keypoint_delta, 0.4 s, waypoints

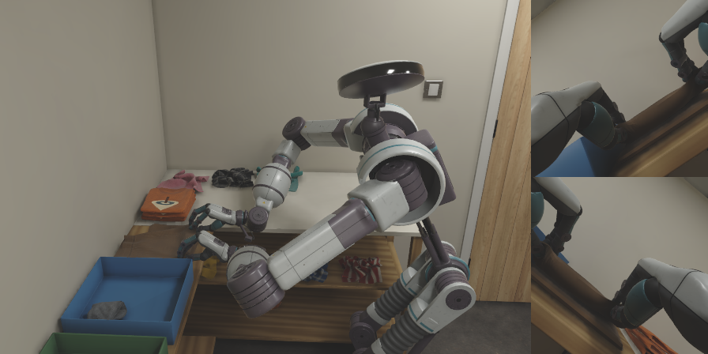R -284 949 1675, -87 50 5, -50 -86 -12, 2, tips 23 38 153, 30 60 154, 5 62 156. L -292 951 1478, -86 50 6, 49 86 -13, 0, tips 21 -41 153, 31 -61 155, 6 -60 154. Base. Camera 1815, 0 41 91, 100 0 0

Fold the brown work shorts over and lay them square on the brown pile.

R511514500497495499501503500t501533488i498479490m502487493 L511513499501500499501500499t505467487i497521490m501510494 B500500500
